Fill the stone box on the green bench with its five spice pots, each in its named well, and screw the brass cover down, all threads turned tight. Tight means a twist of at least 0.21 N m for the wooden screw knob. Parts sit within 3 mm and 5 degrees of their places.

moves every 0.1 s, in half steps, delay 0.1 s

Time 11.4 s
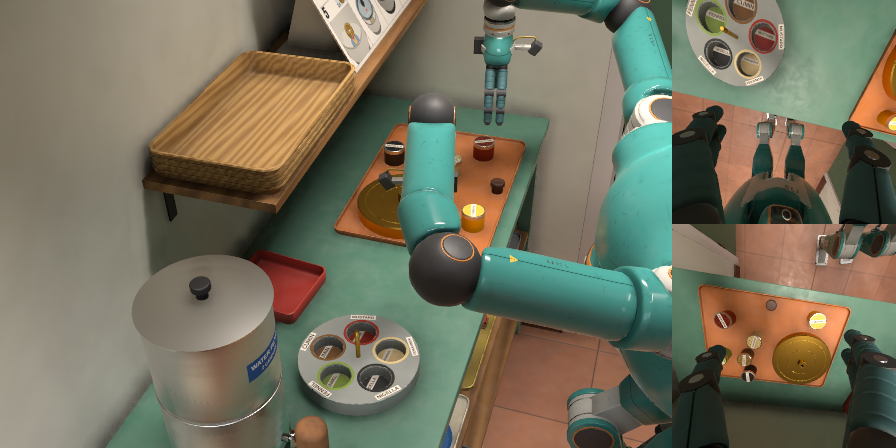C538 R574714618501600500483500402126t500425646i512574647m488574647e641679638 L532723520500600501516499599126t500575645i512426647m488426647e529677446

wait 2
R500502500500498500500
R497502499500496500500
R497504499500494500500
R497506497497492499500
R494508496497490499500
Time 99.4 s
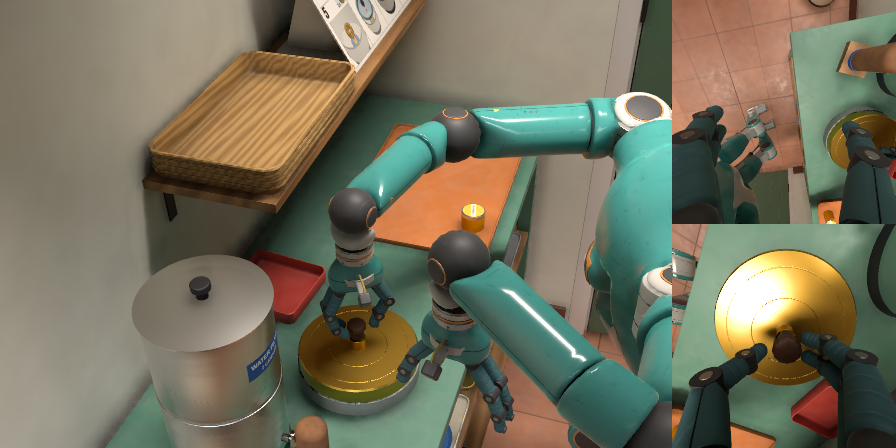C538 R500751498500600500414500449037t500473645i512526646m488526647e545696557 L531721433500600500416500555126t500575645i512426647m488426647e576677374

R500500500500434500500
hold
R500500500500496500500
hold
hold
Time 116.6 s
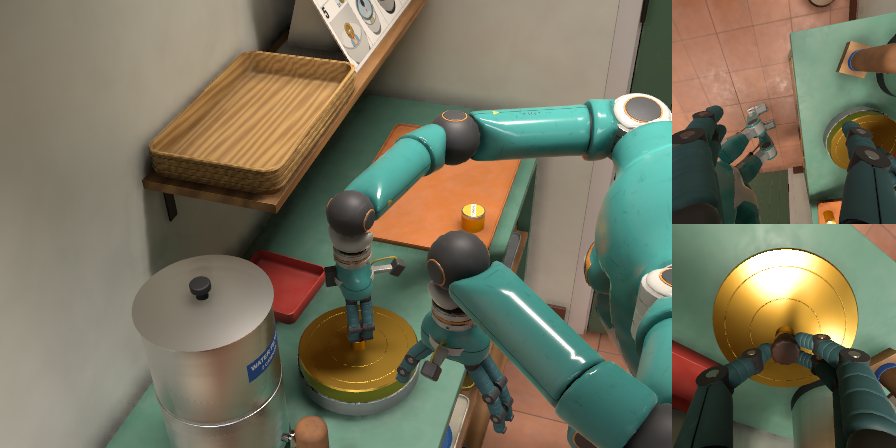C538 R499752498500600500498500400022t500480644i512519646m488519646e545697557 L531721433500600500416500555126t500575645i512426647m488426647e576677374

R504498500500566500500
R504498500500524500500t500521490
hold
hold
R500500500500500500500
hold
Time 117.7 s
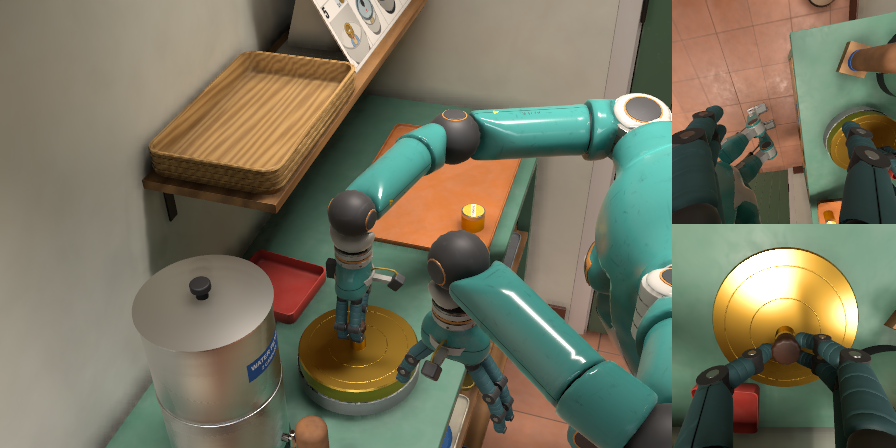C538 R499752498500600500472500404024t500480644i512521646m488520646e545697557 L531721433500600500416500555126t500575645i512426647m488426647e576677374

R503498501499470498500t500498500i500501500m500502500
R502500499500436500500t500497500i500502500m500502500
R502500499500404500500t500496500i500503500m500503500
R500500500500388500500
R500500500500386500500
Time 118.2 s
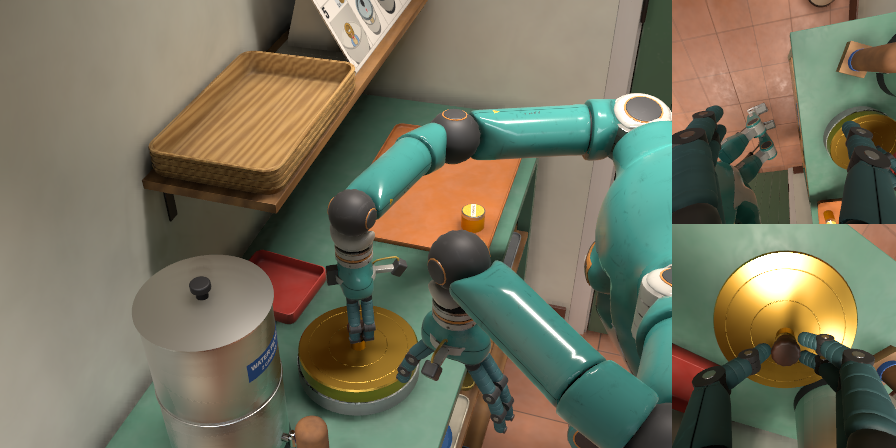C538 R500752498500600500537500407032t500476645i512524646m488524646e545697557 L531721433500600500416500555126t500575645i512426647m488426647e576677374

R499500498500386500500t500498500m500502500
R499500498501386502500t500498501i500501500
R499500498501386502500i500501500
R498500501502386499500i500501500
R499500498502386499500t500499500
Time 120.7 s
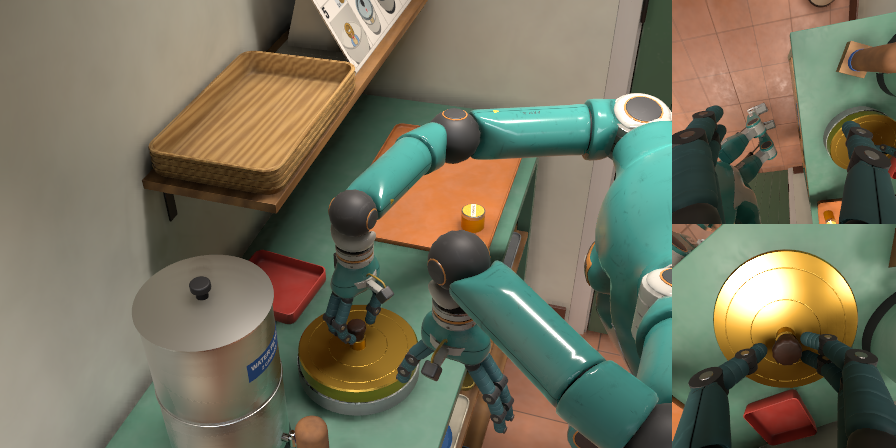C538 R500752498500600500426500433037t500473645i512526646m488526647e545697557 L531721433500600500416500555126t500575645i512426647m488426647e576677374

hold
R500500500500504500500t500508500i500492500m500492500
R500500500500508500500t500503500i500498500m500498500
R500500500500512500500t500513496i500490497m500490497
R500500500500520500500t500521491i500484494m500483494
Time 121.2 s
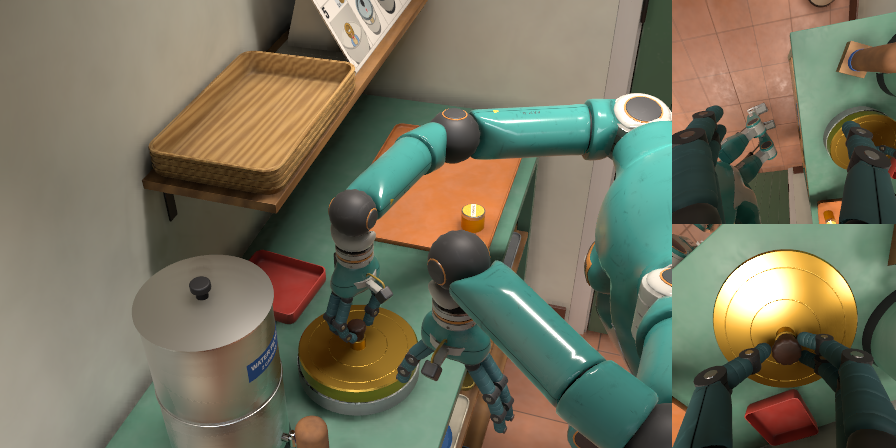C538 R500752498500600500421500439025t500480644i512521646m488522646e545697557 L531721433500600500416500555126t500575645i512426647m488426647e576677374

R500500500500554500500t500526487i500478491m500478491
R500500500500592500500i500480492m500479492
R500500500500608500500t500525488i500478492m500477492
R501498502500612500500
R501498502500612500500m500478492
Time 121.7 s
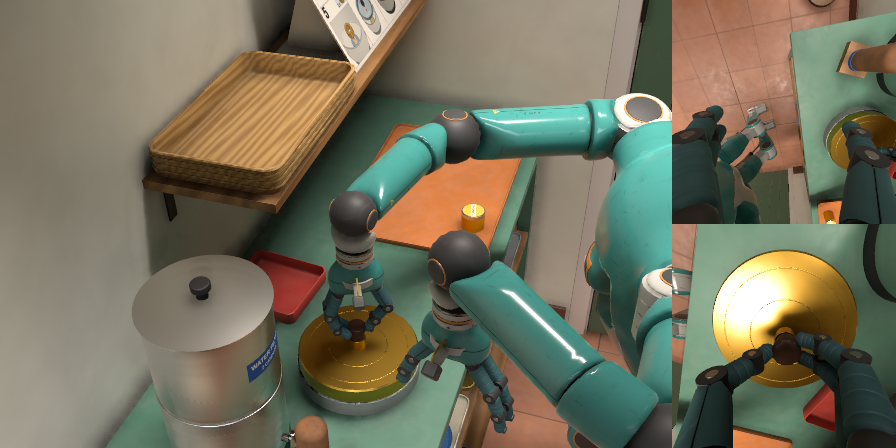C538 R500752497500600500403500523022t500481643i512520646m488520646e545697557 L531721433500600500416500555126t500575645i512426647m488426647e576677374

R499500503500610500500
R499500503500612500500
R502500504500614500500
R502500504499612498500
R502500504499610498500
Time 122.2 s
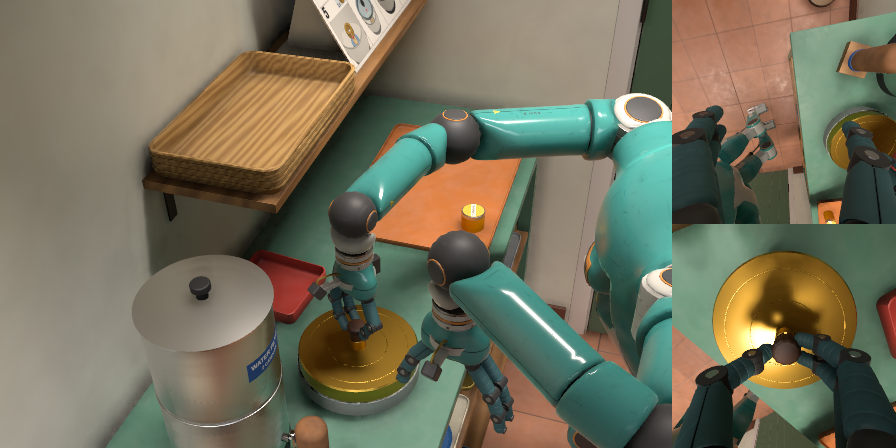C538 R499752497500600500472500596022t500481644i512519646m488520646e545696556 L531721433500600500416500555126t500575645i512426647m488426647e576677374

R502500504500614500500
R502500504500612500500
R503500503500612500500
R503500503500612500500
R503500503500612500500
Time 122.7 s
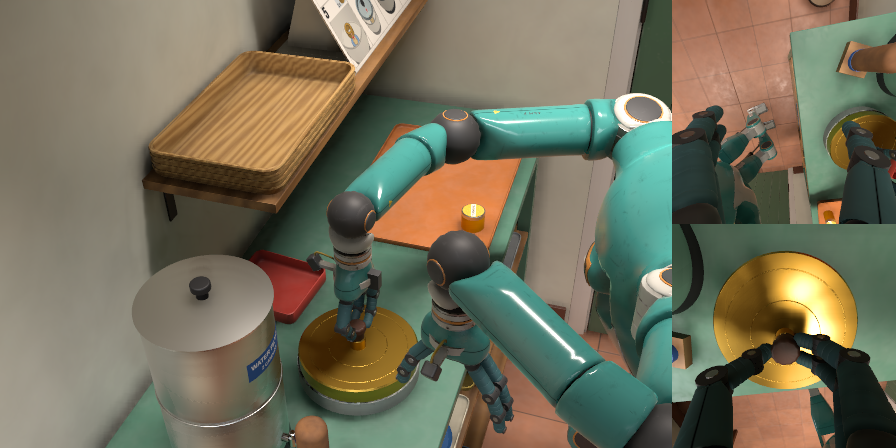C538 R499752497500600500562500578022t500480644i512518646m488519646e545696556 L531721433500600500416500555126t500575645i512426647m488426647e576677374

R503500503499608498500
R503500503499588498500
R503500503500566500500
R505500502500552500500
R505500502500544500500
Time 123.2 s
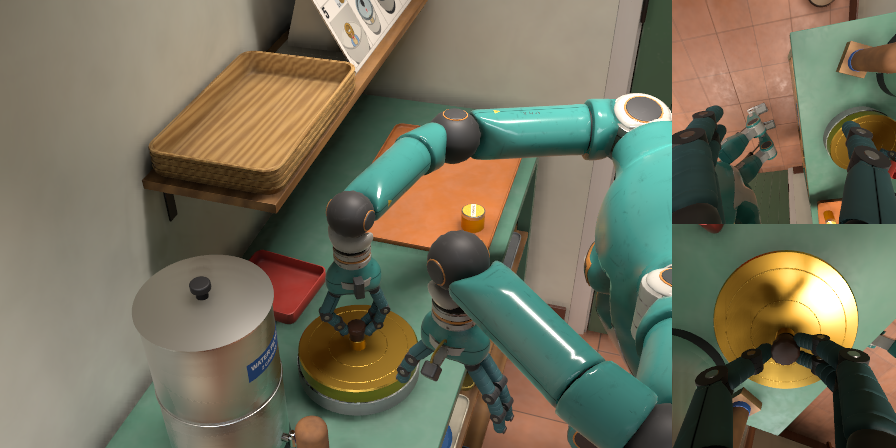C538 R499752498500600500599500513022t500480644i512518645m488519646e545696556 L531721433500600500416500555126t500575645i512426647m488426647e576677374

R503500503500540500500
R503500501500540500500
R503500501500540500500
R503500501499542498500
R503500501499542498500
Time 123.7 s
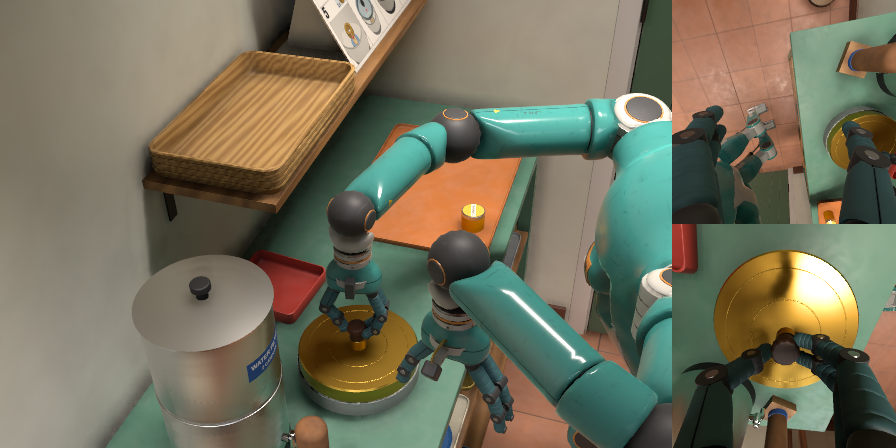C538 R499752498500600500596500471022t500480644i512518646m488519646e545696556 L531721433500600500416500555126t500575645i512426647m488426647e576677374

R504500500500542500500
R504500500500540500500e498508501
R503500501500540500500
R503500501500542500500
R503500501500540500500
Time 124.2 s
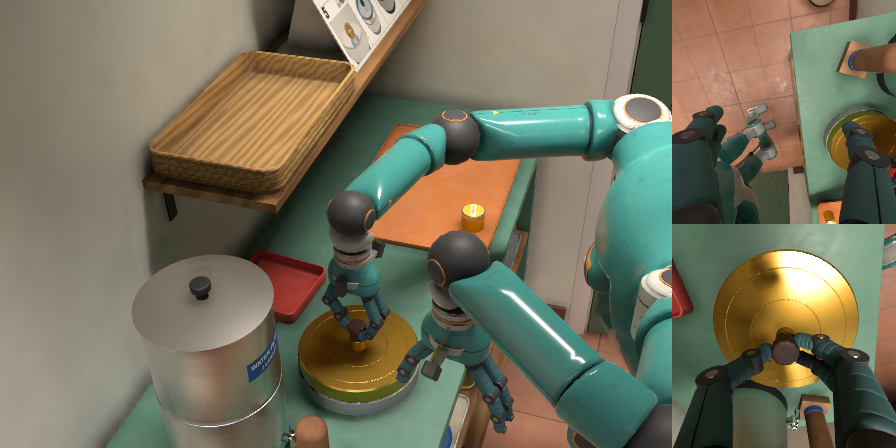C538 R499752498500600500578500437022t500480644i512518645m488519646e545697557 L531721433500600500416500555126t500575645i512426647m488426647e576678374

R503500501500530500500
R503500501500520500500
R500500500500494500500t500527487i500481493
hold
hold
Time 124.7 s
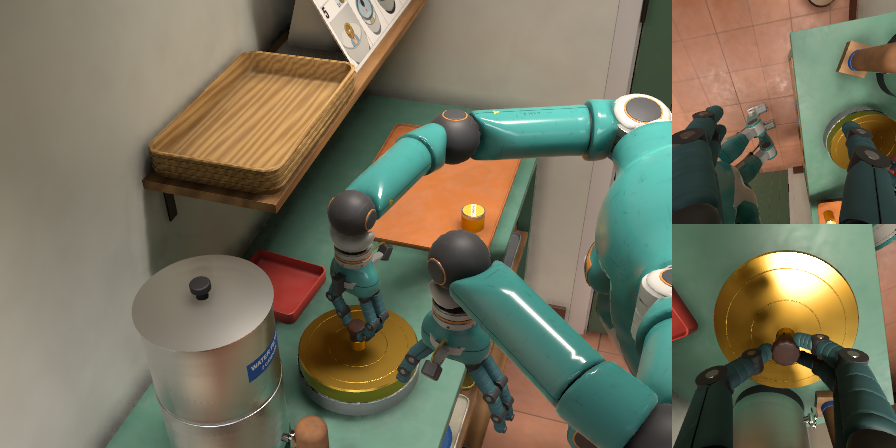C538 R499752498500600500574500433022t500481644i512518646m488520646e545697557 L531721433500600500416500555126t500575645i512426647m488426647e576678374

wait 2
Rt500517493i500488495m500487495
Rt500503499i500498499m500498499
Rt500499500i500501500m500501500
Rt500498500i500502500m500502500
Rt500497500i500503500m500503500
Rt500494500i500508500m500506500
Rt500483500i500518500m500514500
Rt500477501i500523500m500521500
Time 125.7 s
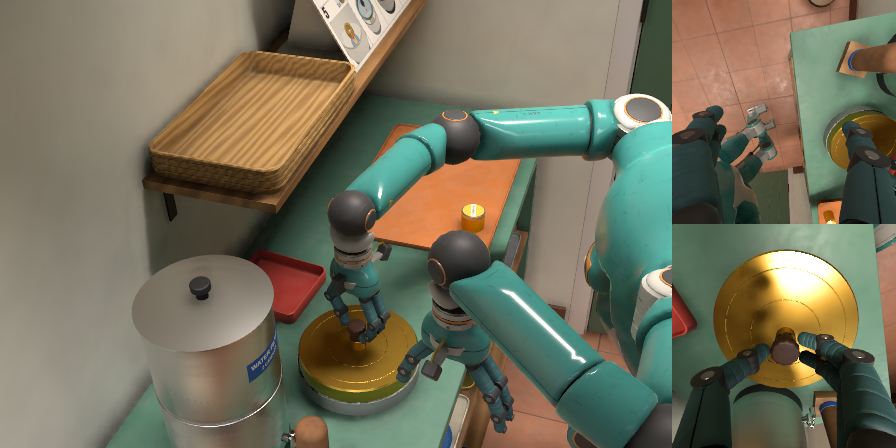C538 R499752498500600500574500433040t500471645i512528646m488528646e545697557 L531721433500600500416500555126t500575645i512426647m488426647e576678374

Rt500480501i500520500m500520500
hold
hold
R500498500
hold
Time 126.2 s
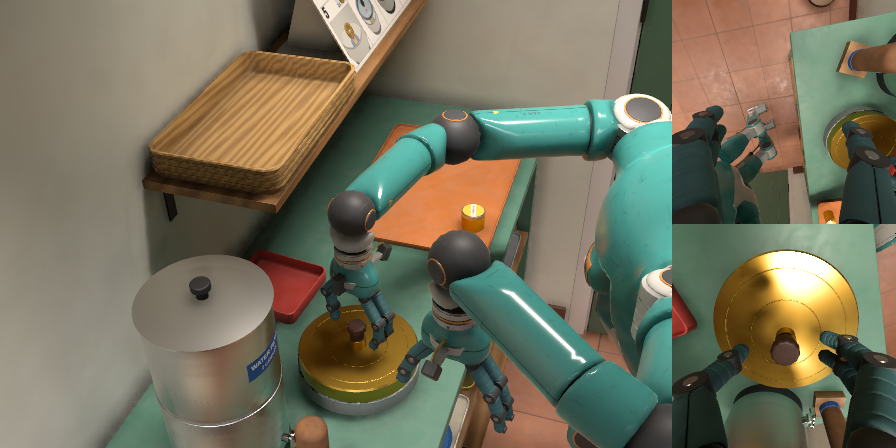C538 R499752498500600500574500433079t500452646i512547646m488547646e545697557 L531721433500600500416500555126t500575645i512426647m488426647e576678374

hold
R500498500
R500496500
R500488500
R503472501
R510452504
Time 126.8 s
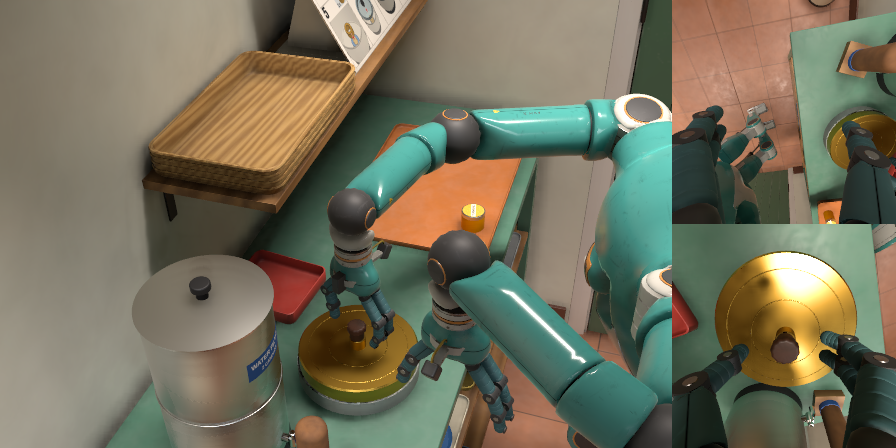C538 R499750498500600500574500433079t500451646i512547646m488548646e545695557 L531721433500600500416500555126t500575645i512426647m488426647e576678374

R524434512
R539424521
R553428528
R560438530
R560454530e512458551
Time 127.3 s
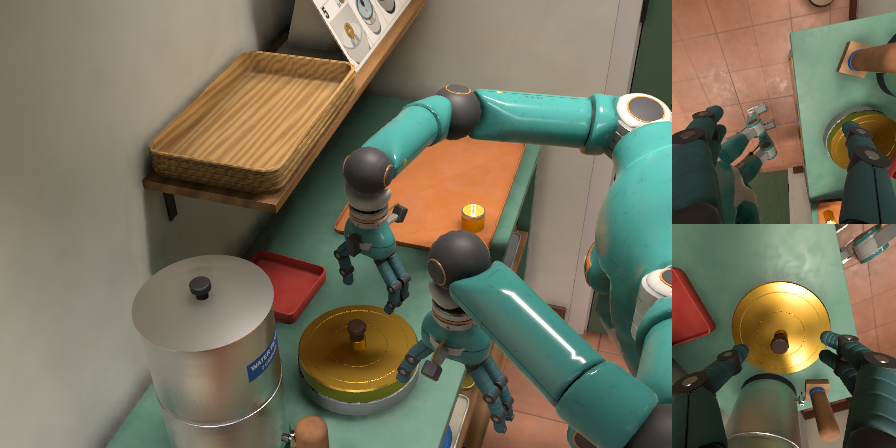C538 R509732503499600500574501433079t500451646i512548646m488548646e547686567 L531721433500600500416500555126t500575645i512426647m488426647e576678374

R550468527e514460544
R536478520e509476529
R522490511e504494516
R510494504e501500508
hold
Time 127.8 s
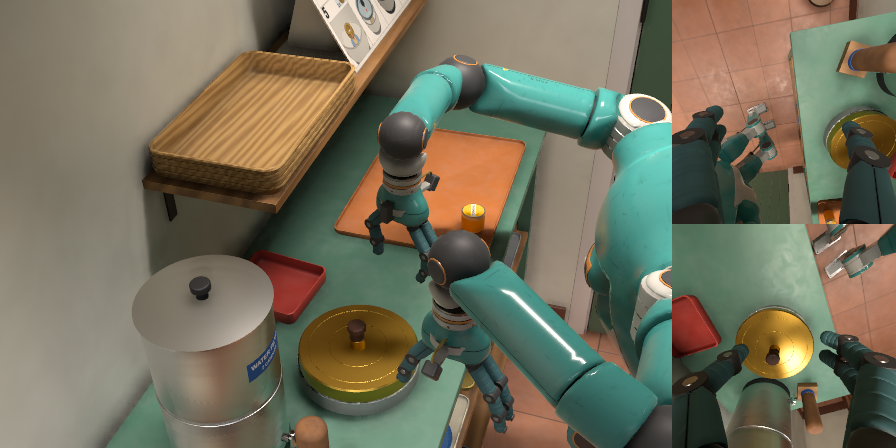C538 R519725508499600500574500433079t500451646i512548646m488548646e549680575 L531721433500600500416500555126t500575645i512426647m488426647e576678374

hold
hold
hold
hold
hold
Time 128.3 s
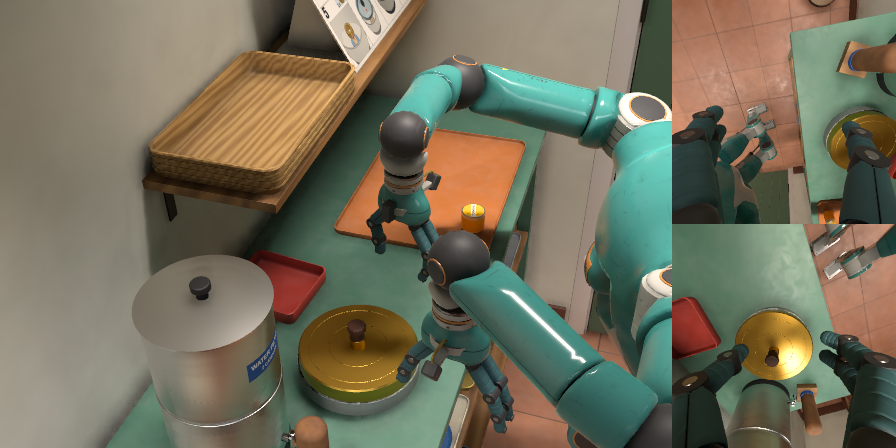C538 R520725508500600500574500433079t500451646i512548646m488548646e549680575 L531721433500600500416500555126t500575645i512426647m488426647e576678374

hold
hold
hold
hold
hold
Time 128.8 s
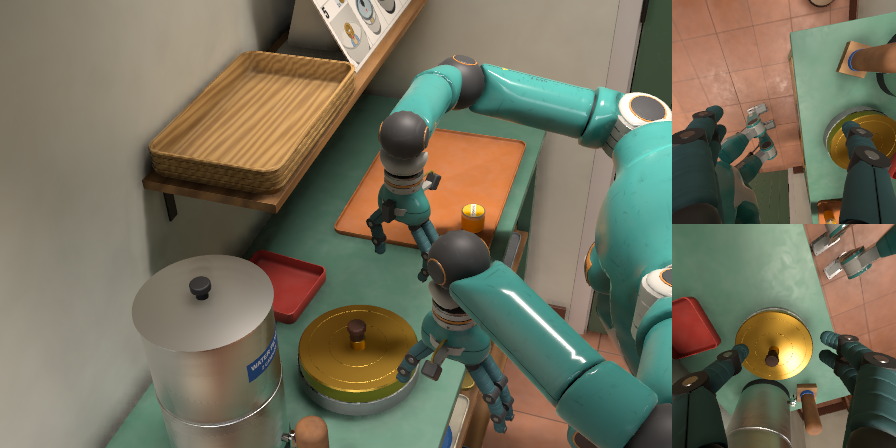C538 R520725508500600500574500433079t500451646i512548646m488548646e549680575 L531721433500600500416500555126t500575645i512426647m488426647e576678374

done
